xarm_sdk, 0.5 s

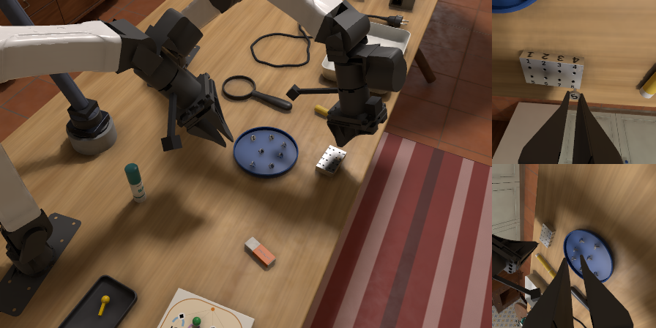R 330 -28 141, 61 20 -77, -68 -37 -63, 15. L 529 128 48, 31 -13 -94, 34 94 -2, 11. Camera 540 -538 732, -20 61 -77, 95 32 0
right.set_servo_cartesian([329.8, -28.5, 141.0, -140.5, -5.1, -65.6])
right.set_gripper_position(173)
left.set_servo_cartesian([529.5, 128.2, 47.8, -178.5, 19.7, 160.8])
left.set_gripper_position(130)

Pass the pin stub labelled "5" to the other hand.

right.set_servo_cartesian([329.8, -28.5, 141.0, -140.4, -5.2, -65.6])
left.set_servo_cartesian([531.2, 127.3, 41.6, -178.5, 19.3, 160.9])
left.set_gripper_position(79)
